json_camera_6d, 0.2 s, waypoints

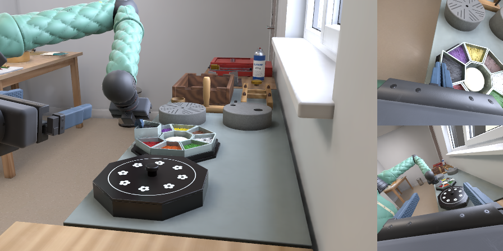R -207 -32 578, 31 -22 92, 94 20 -26, 110. L -154 -6 1212, 14 47 87, 98 5 -19, 2. Camera 437, 0 -95 -30
{"right": {"position": [-0.207, -0.032, 0.578], "rotation": [0.130, -0.953, -0.274, 0.943, 0.205, -0.264], "gripper": 0.110}, "left": {"position": [-0.154, -0.006, 1.212], "rotation": [0.132, -0.883, 0.451, 0.981, 0.052, -0.185], "gripper": 0.002}}

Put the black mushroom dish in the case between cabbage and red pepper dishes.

{"right": {"position": [-0.207, -0.032, 0.578], "rotation": [0.129, -0.953, -0.273, 0.943, 0.204, -0.264], "gripper": 0.110}, "left": {"position": [-0.150, 0.004, 1.214], "rotation": [0.131, -0.883, 0.450, 0.981, 0.050, -0.186], "gripper": 0.001}}
